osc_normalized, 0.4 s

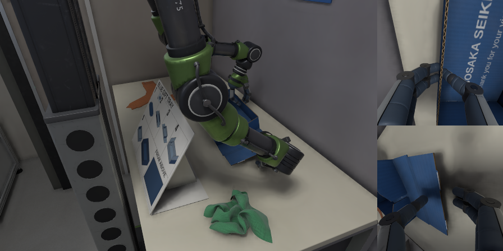R 440 -50 39, 20 57 -80, 6 -82 -58, 45, tips 0 -31 145, 12 30 146, -12 31 147. L 524 248 95, 20 -3 -98, -98 7 -20, 0, tips 0 8 146, 12 -7 145, -12 -7 146. Base. Camera 1 -667 625, 23 81 -53, 95 -30 -4

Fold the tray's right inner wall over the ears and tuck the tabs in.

[0.002, 0.147, 0.001, 0.000, 0.000, 0.000, 0.28, 0.000, 0.000, 0.000, 0.000, 0.000, 0.000, 0.000, 0.000, 0.000, 0.000, 0.000, 0.000, 0.000, 0.000, 0.000, 1.00, 0.000, 0.000, 0.000, 0.000, 0.000, 0.000, 0.000, 0.000, 0.000, 0.000, 0.000, 0.000]
